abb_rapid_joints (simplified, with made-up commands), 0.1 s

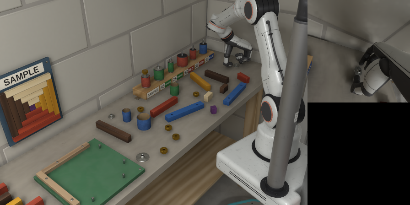R joints 22 31 90 -62 71 83, 599 -351 2, -1 1 -100, -21 -98 -1, 24, tips 24 35 155, 24 98 157, 9 62 106, -14 57 94, -30 55 85. Torso joints 410. Base. Camera -517 894 832, 71 -46 -54, -57 -82 -5
MoveAbsJ [21.7,31.0,90.0,-62.4,70.8,83.0], v10, fine, tool0;
g_MoveTo 23.9;
Set_thumb [23.6,34.6,155.0];
Set_index [23.9,98.1,156.5];
Set_middle [8.8,61.6,105.5];
Set_ring [-14.0,57.0,93.7];
Set_little [-30.2,55.2,84.7];
Set_torso [409.7];
Set_base [0.0,0.0,0.0];

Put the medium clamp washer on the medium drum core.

MoveAbsJ [21.7,31.3,90.3,-62.4,70.2,83.6], v30, fine, tool0;
g_MoveTo 23.8;
Set_thumb [23.4,34.7,155.2];
Set_middle [8.8,61.6,105.6];
Set_ring [-14.0,57.0,93.5];
Set_little [-29.8,55.1,84.8];
